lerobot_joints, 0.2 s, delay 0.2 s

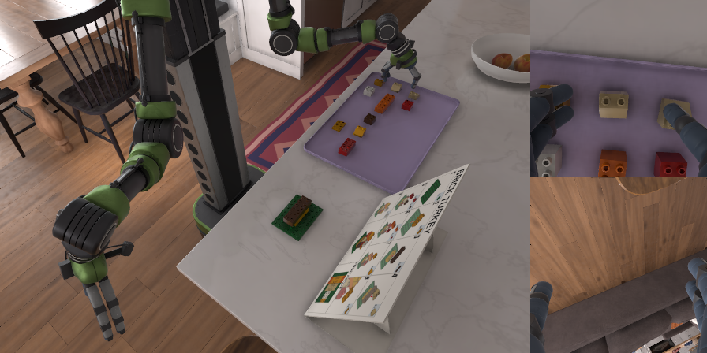R joints 55 29 88 -32 -114 -54, 386 -744 184, 27 -40 -88, 94 -6 32, 126, tips 0 -75 146, 12 74 147, -12 74 147. L joints 28 1 103 7 -62 147, 491 458 46, 0 26 -97, 100 3 0, 87, tips 0 53 145, 12 -51 146, -12 -51 146. Torso joints 764. Base. Camera 827 -682 872, -43 45 -78, 78 63 -7
{"right_j1.pos": 54.7, "right_j2.pos": 29.0, "right_j3.pos": 88.1, "right_j4.pos": -31.6, "right_j5.pos": -114.5, "right_j6.pos": -53.6, "right_grip.pos": 100, "right_thumb_x.pos": 0.0, "right_thumb_y.pos": -74.9, "right_thumb_z.pos": 145.6, "right_index_x.pos": 11.5, "right_index_y.pos": 73.7, "right_index_z.pos": 146.7, "right_middle_x.pos": -11.5, "right_middle_y.pos": 73.7, "right_middle_z.pos": 146.7, "left_j1.pos": 27.7, "left_j2.pos": 0.6, "left_j3.pos": 103.3, "left_j4.pos": 7.0, "left_j5.pos": -61.8, "left_j6.pos": 147.4, "left_grip.pos": 69, "left_thumb_x.pos": 0.0, "left_thumb_y.pos": 53.0, "left_thumb_z.pos": 145.4, "left_index_x.pos": 11.5, "left_index_y.pos": -51.4, "left_index_z.pos": 146.4, "left_middle_x.pos": -11.5, "left_middle_y.pos": -51.4, "left_middle_z.pos": 146.3, "t1.pos": 763.8, "forward.pos": 0.0, "left.pos": 0.0, "turn_left.pos": 0.0}

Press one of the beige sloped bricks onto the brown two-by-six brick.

{"right_j1.pos": 54.7, "right_j2.pos": 29.0, "right_j3.pos": 88.1, "right_j4.pos": -31.6, "right_j5.pos": -114.5, "right_j6.pos": -53.6, "right_grip.pos": 100, "right_thumb_x.pos": 0.0, "right_thumb_y.pos": -74.8, "right_thumb_z.pos": 145.6, "right_index_x.pos": 11.5, "right_index_y.pos": 73.6, "right_index_z.pos": 146.8, "right_middle_x.pos": -11.5, "right_middle_y.pos": 73.6, "right_middle_z.pos": 146.8, "left_j1.pos": 26.8, "left_j2.pos": -0.3, "left_j3.pos": 100.9, "left_j4.pos": 4.3, "left_j5.pos": -58.3, "left_j6.pos": 151.2, "left_grip.pos": 42, "left_thumb_x.pos": 0.0, "left_thumb_y.pos": 34.5, "left_thumb_z.pos": 145.4, "left_index_x.pos": 11.5, "left_index_y.pos": -32.6, "left_index_z.pos": 146.4, "left_middle_x.pos": -11.5, "left_middle_y.pos": -32.6, "left_middle_z.pos": 146.3, "t1.pos": 763.8, "forward.pos": -0.1, "left.pos": 0.1, "turn_left.pos": 0.0}
